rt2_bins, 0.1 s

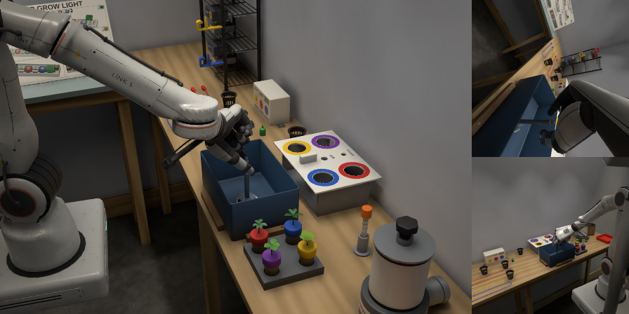R 538 72 129, 58 5 -81, -2 100 5, 23, tips 21 36 177, 22 97 178, 9 62 104, -14 58 93, -31 56 84. Base. Camera 303 -970 800, 17 83 -52, 97 -22 -3

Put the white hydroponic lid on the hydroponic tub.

0 129 128 137 128 128 128 214 128 128 128 128 128 128 128 128 128 128 128 128 128 128 128 128 128 128
